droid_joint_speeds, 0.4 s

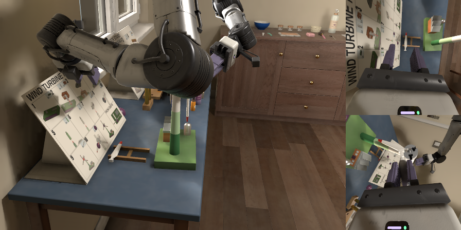R joints -33 30 -91 113 -92 -46 140, -94 44 292, 55 71 -44, -2 54 84, 19. L joints -21 36 -11 129 65 -80 113, 240 192 294, -6 -64 -77, -100 9 0, 38. Torso joints 734. Base. Camera -99 995 581, 11 -90 -43, -99 -13 3

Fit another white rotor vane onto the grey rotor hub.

[0.01, -0.15, 0.02, -0.08, -0.22, -0.15, 0.15, 0.90, 0.00, 0.00, 0.00, 0.00, 0.00, 0.00, 0.00, 0.59, 0.000, 0.000, 0.000, 0.000]
